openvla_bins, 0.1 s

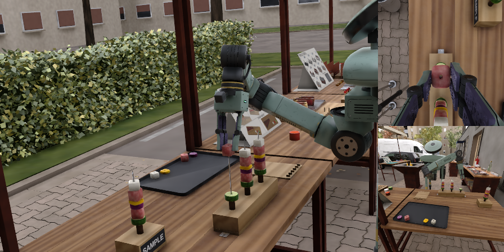R 112 51 1267, -6 100 -1, -85 -5 52, 27. Base. Camera 1437, -9 -97 -24

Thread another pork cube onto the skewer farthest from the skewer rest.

129 142 131 128 128 128 48 128 128 128
